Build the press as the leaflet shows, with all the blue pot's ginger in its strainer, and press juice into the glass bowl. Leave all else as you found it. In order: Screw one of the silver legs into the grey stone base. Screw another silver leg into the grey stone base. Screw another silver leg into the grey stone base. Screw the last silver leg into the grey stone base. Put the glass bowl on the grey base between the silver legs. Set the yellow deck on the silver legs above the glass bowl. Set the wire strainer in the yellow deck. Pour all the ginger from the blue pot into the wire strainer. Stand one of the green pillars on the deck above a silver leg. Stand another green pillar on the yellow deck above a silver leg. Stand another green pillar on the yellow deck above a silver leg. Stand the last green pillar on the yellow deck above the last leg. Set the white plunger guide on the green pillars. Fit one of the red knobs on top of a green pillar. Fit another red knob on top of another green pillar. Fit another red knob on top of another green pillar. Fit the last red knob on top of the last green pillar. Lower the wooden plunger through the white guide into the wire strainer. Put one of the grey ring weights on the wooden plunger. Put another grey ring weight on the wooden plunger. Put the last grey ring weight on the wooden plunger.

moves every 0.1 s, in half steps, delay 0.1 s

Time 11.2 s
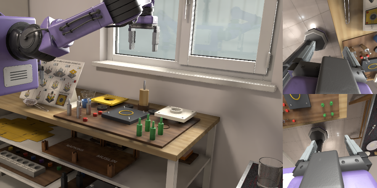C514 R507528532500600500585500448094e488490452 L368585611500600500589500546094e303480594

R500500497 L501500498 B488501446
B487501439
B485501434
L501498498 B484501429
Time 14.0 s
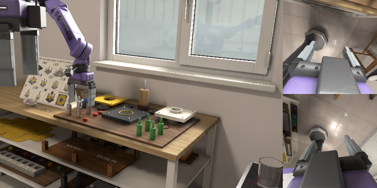C514 R457527377500600500503500400094e380490349 L447584536500600500587500451094e397480581

B537502550
R503500505 B542502557
B546503564
B549503572
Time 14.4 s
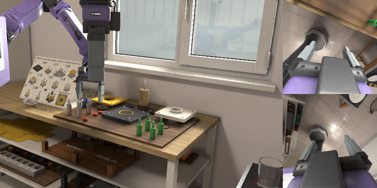C514 R491527401500600500521500402094e420489360 L452584556500600500595500467094e395480592

L500502504 B552504575
B554504577
B554504579
B553504578
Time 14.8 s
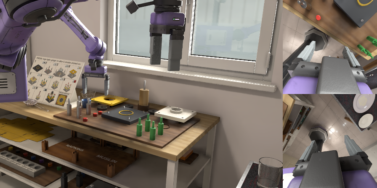C514 R527528442500600500543500410094e467489385 L453585583500600500600500490094e388480604

R498498502 B552504576
B550504572
B546504567
B542503561
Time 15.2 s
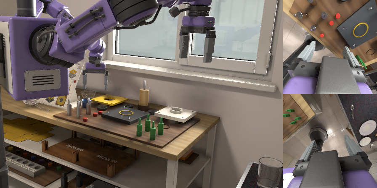C514 R551528487500600500562500422094e506489418 L447585609500600500599500513094e379480614

B538503552
R496498494 B532502544
B525502535
B519501524
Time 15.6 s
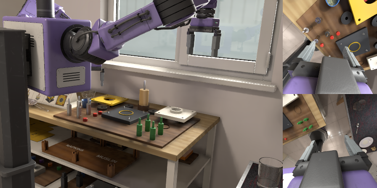C514 R561528520500600500573500432094e527489445 L440585624500600500596500528094e372480619

L498498495 B512501515
R498498492 L502498497 B505501506
hold
hold
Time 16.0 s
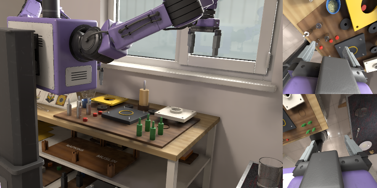C514 R563528525500600500575500434094e530489449 L440585627500600500595500530094e372480621

L499498497
hold
hold
hold
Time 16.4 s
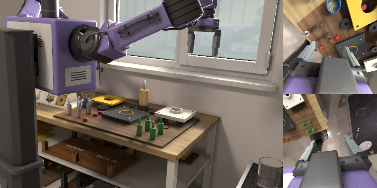C514 R563528525500600500575500434094e530490450 L439585627500600500595500530094e372480621

hold
hold
L498510496500484500500 B500500500
L496522495500466500500
